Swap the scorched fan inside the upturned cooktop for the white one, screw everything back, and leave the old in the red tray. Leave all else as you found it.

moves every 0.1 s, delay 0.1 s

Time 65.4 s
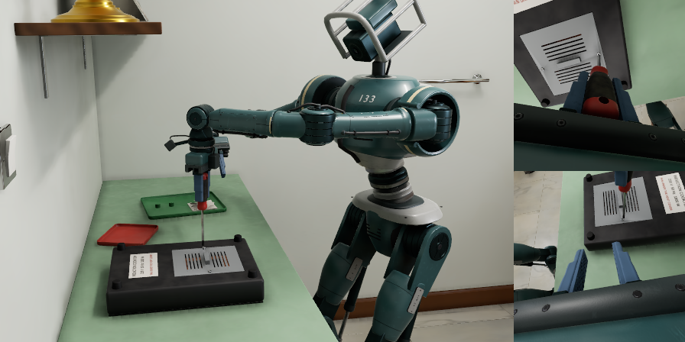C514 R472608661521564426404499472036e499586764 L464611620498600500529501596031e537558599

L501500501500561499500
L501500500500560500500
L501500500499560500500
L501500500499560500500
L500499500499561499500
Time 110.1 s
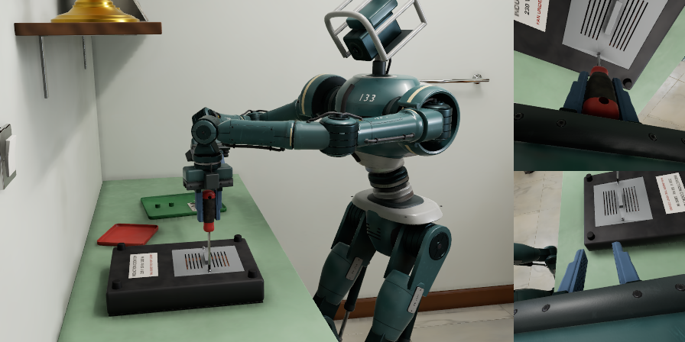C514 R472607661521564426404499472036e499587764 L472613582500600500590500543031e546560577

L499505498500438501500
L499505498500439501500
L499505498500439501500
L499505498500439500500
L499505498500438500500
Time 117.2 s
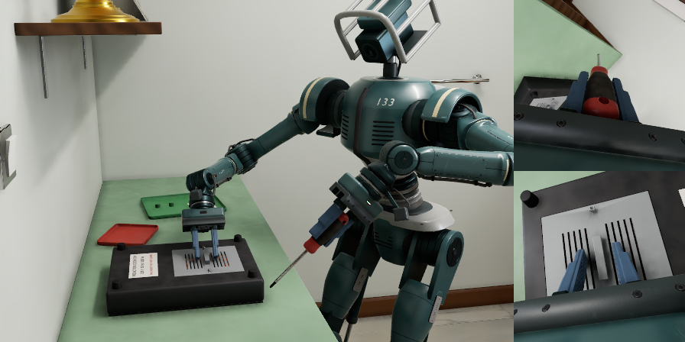C514 R470645600513574434402500481036e489604707 L530599512430570487447437444031e642569529

hold
hold
hold
hold
hold
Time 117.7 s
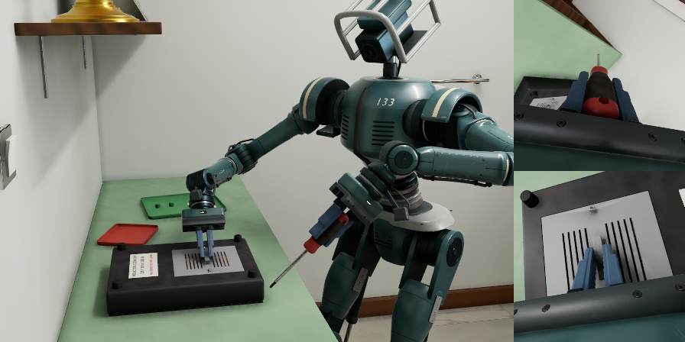C514 R470645600513574434402500481012e489604707 L530599512430570487447437444031e642569529

R500499500
R500498500
R500496500
R500494500
R500493500
hold
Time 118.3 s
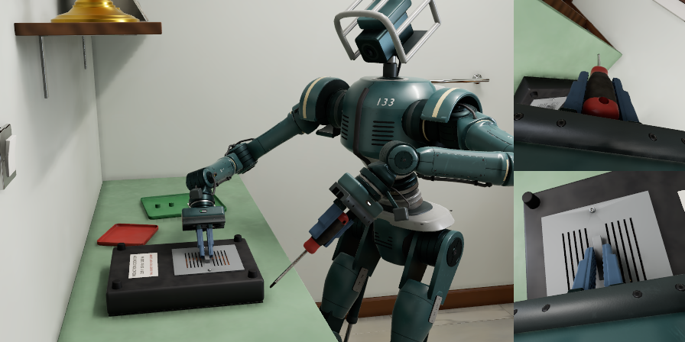C514 R470645600513574434402501481011e488604707 L530599512430571487447437444031e642569529

R500495500
hold
hold
hold
hold
R501500501
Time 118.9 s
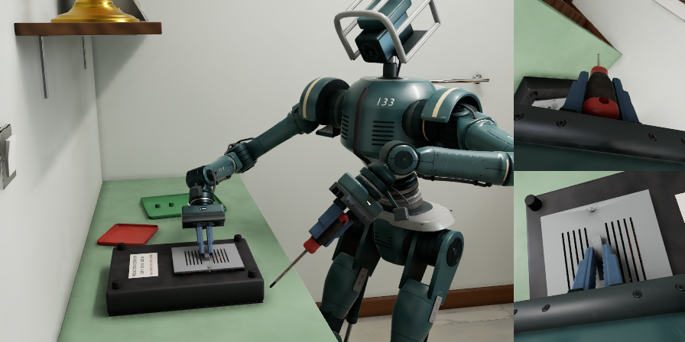C514 R470643600513574434402500481011e488603707 L530599512430570487447437444031e642569529

hold
R500500501
hold
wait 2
R500496500
R500491500
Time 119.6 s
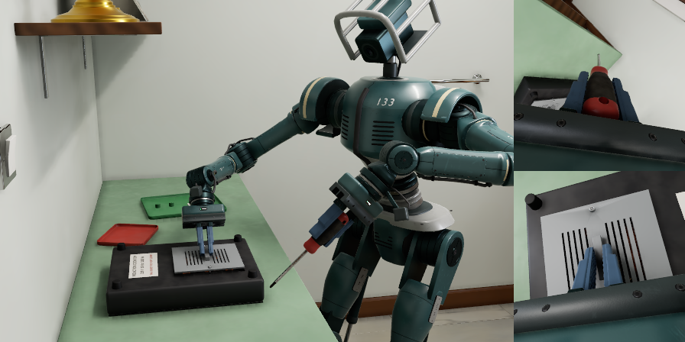C514 R470643600513574434402500481011e488603707 L530599512430570487447437444031e642569529

R499483503500501500500
R498479507500503500500
R495480514500507501500
R492486522501510501500
R488493534501515501500
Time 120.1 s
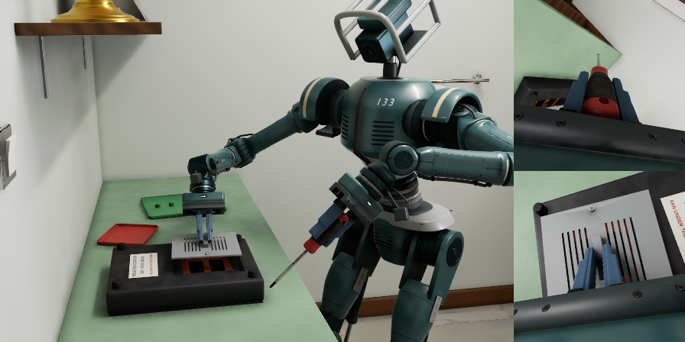C514 R468635604507574434401500488011e487600711 L530599512430570487447437444031e642569529

R485499542501518501500
R485500547501519501500
R485501549501520501500
R486501549501519501500
R486501549501518501500
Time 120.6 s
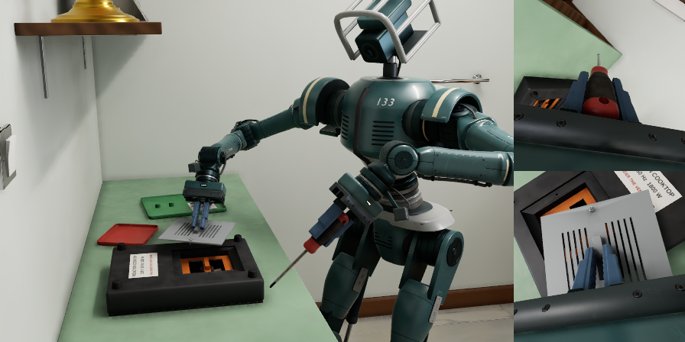C514 R461634627484576436402498521011e491590731 L530599513430570487447437444031e642569529

R486500551501519502500
R487500554502520502500
R487499558502520502500
R489499557501519501500
R491500559501519501500
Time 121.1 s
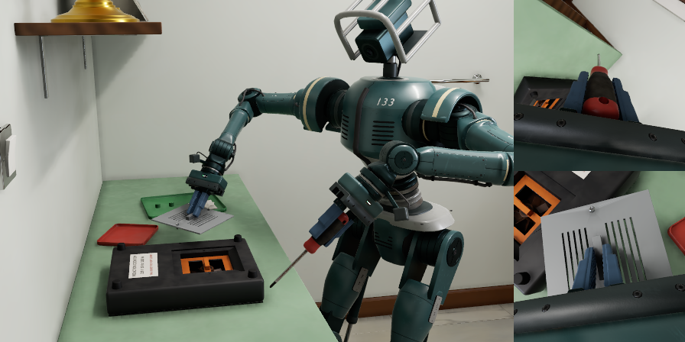C514 R454634655462576448415494552011e497564748 L530599513430570487447437444031e642569529

R491499561501520501500
R492498561501520501500
R494499561500520501500e526481515
R496500558501518501500e529492519
R497500557501517501500e531497520
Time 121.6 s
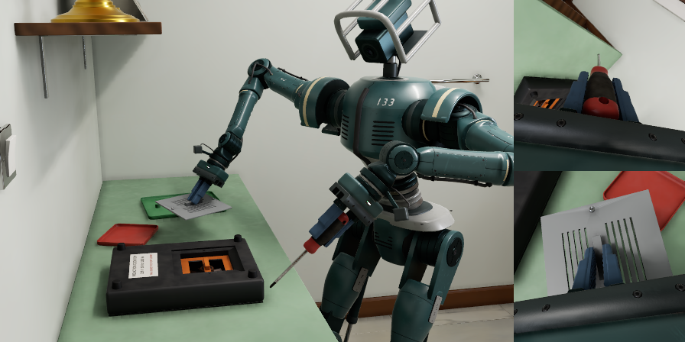C514 R451634686446576465438492578011e506540752 L530599512430570487447437444031e642569529

R499500558501517501500e533499519
R501501558501517501500e534502518
R502506554501516501500e532509517
R502512546501514500500e527518515
R501523531501509500500e520532514
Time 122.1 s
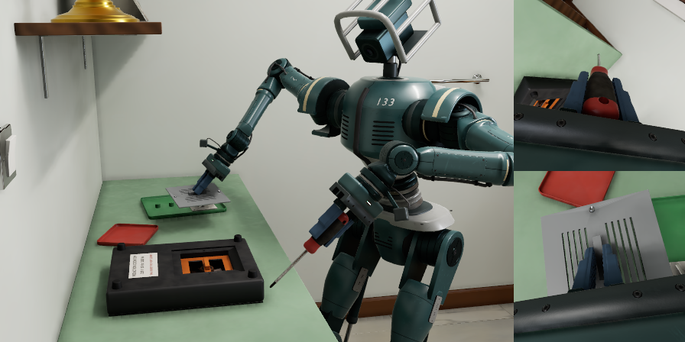C514 R451635714437575483462489592011e523541762 L530599513430570487447437444031e642569529

R501532517500505500500e514544511
R501536505e512550509
R501536500e513550504
R501529498e511543501
R501521498500500499500e506528499
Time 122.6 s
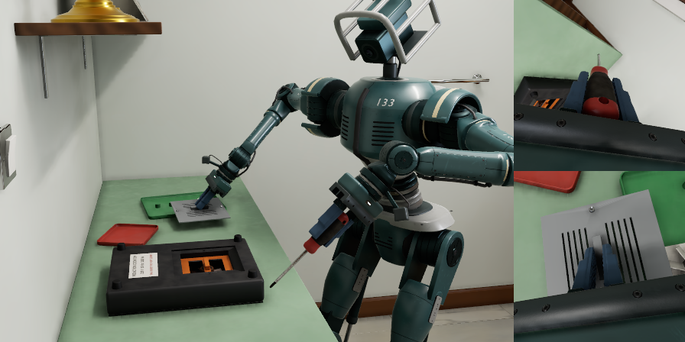C514 R451650721435575488469489594011e532563767 L530599513430570487447437444031e642569529

R501511499e504515499
Re502505500
hold
R500499499
hold
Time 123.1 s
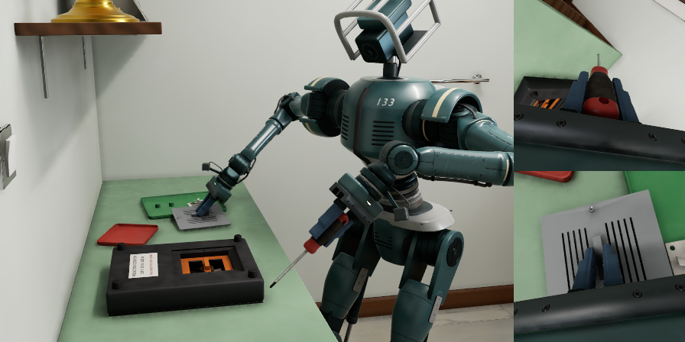C514 R451655720436576488469489594011e534570766 L530599512430570487447437444031e642569529

R500497499
R501494498
R503493493
R506495487500500501500
R507498483e506514499
R507502484e509521498
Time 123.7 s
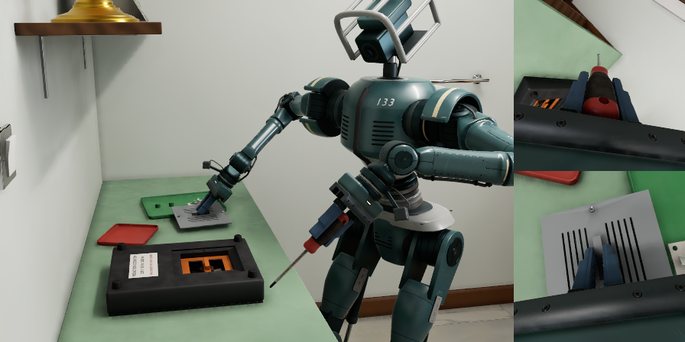C514 R452653717436575488469488594011e534570767 L530599513430570487447437444031e642569529

R505505489499500500500e510521498
R503506494e508516498
R502505498e505510498
hold
hold
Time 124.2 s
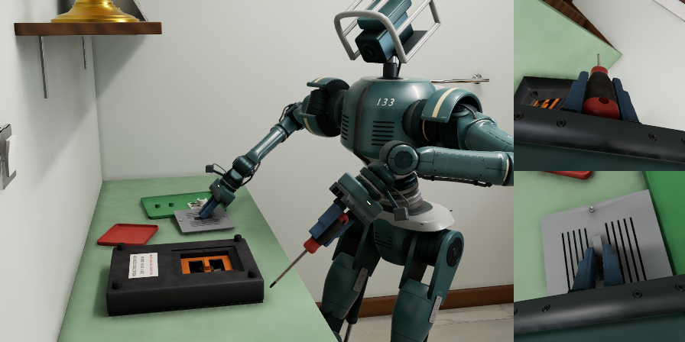C514 R454655713435575487469489594011e538579766 L530599513430570487447437444031e642569529

hold
hold
R500500500
R500501500
R500502501
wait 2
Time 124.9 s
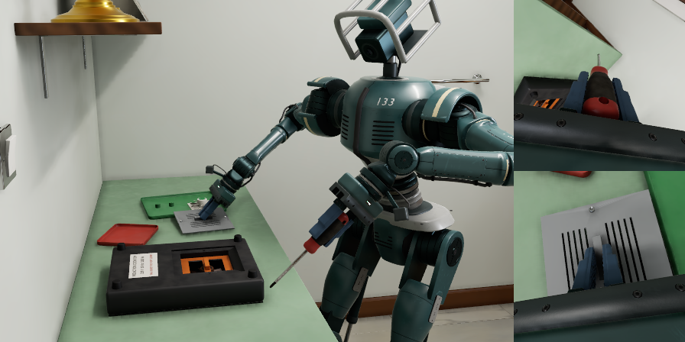C514 R455656713435575487469489594011e538580765 L530599513430570487447437444031e642569529

hold
R498498504
R496497508
R494498513500500499500
R493499514
R494500513
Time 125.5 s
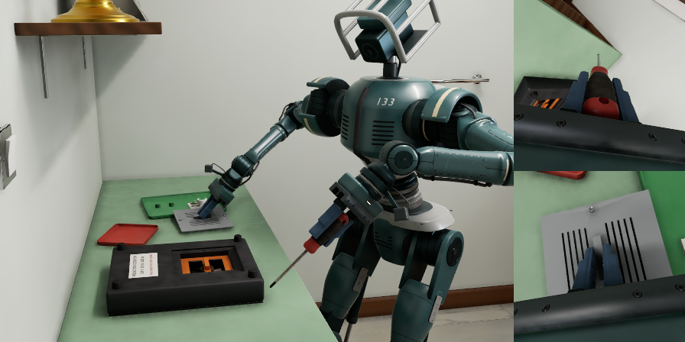C514 R453655716435575487469489594011e538577766 L530599513430570487447437444031e642569529

R495500510
R497500506
hold
hold
hold
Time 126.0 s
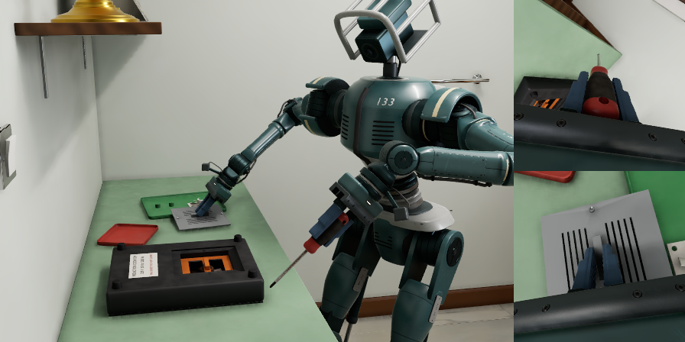C514 R451655720436576487469489594011e537575766 L530599512430570487447437444031e642569529

R501501500
R501503500
R500504500
R500504500
R500504500
R500505500
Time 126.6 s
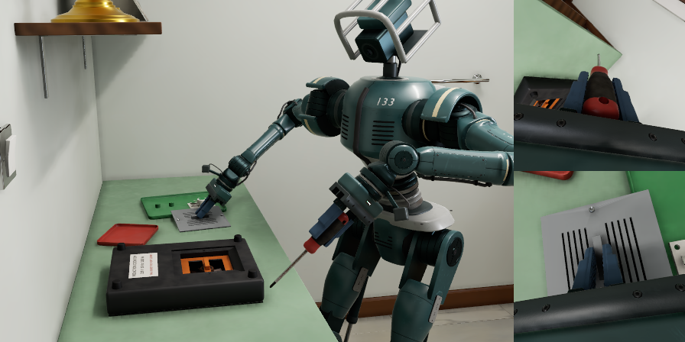C514 R451657720436576487469490594011e537576766 L530599513430570487447437444031e642569529

R500500500500500500500
hold
hold
hold
hold
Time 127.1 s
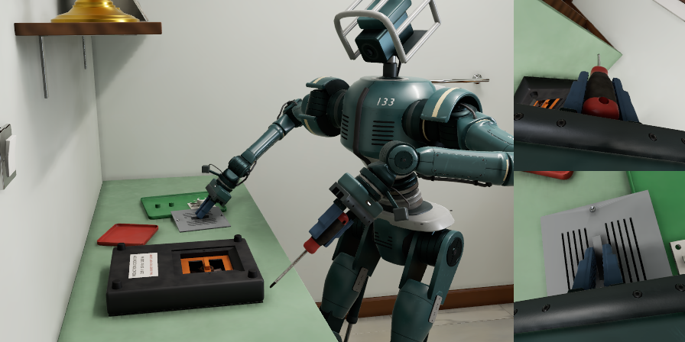C514 R451657720436576487469490594011e537576766 L530599513430570487447437444031e642569529

hold
R500499501501500500511
R500500501
hold
hold
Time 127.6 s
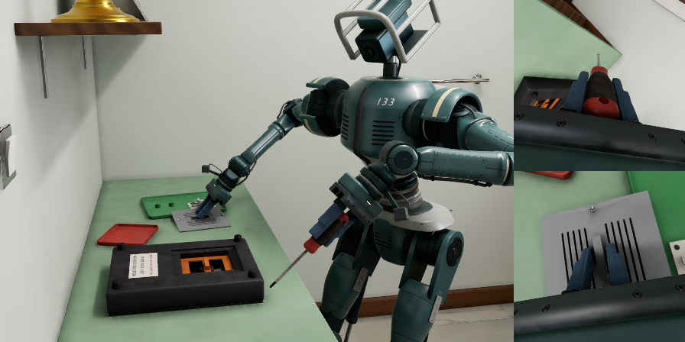C514 R451657720436576488469489594021e537576766 L530599512430570487447437444031e642569529

hold
R500497500
R500492500
R500483500
R501473500
R501467500
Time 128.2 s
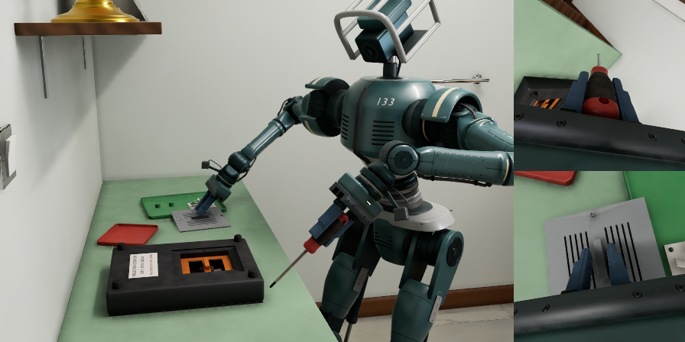C514 R451654720436576488469489594022e537574767 L530599513430570487447437444031e642569529

R500464500
R499463500500499501500
R500462499500498501514
R500462495501496503500
R500463490503493505500
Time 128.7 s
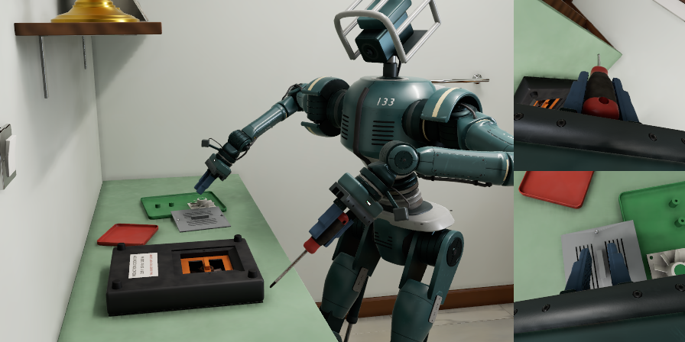C514 R451635720436576487467489594024e541562768 L530599513430570487447437444031e642569529

R500465485504489507500
R501466480505486508500
R501467478506484509500
R501467478506483510500
R501468478506483510500
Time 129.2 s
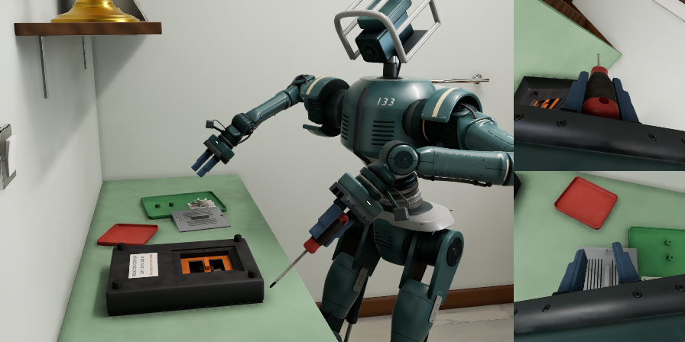C514 R452615710430568477449475582036e545555769 L530599512430570487447437444031e642569529

R501468477505484510500
R501470477505484509500
R501473477506485509500
R502477475507485509500
R503480472507484508500
